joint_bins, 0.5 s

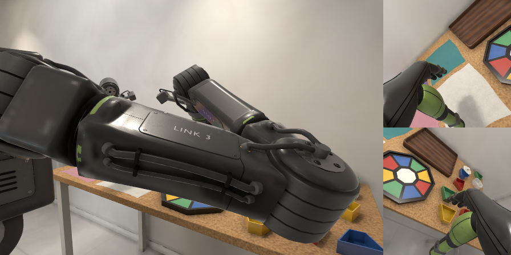R joints 59 56 -45 130 -125 97 -123, 438 -223 211, 0 0 -100, 100 0 0, 96, tips 15 -12 123, 21 106 124, 4 106 125, -13 107 122, -28 104 102. L joints 55 32 -33 105 37 -102 37, 546 196 210, 0 0 -100, -100 0 0, 96, tips 15 12 123, 21 -106 124, 4 -106 125, -13 -107 122, -28 -104 102. Torso joints 413. Base. Camera -54 -522 386, 80 59 -14, 59 -81 1

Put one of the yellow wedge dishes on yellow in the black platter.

128 128 128 130 128 129 129 255 128 128 128 128 128 128 128 128 128 128 128 128 128 128 128 128 129 128 130 128 127 129 255 128 128 128 128 128 128 128 128 128 128 128 128 128 128 128 128 220 101 144
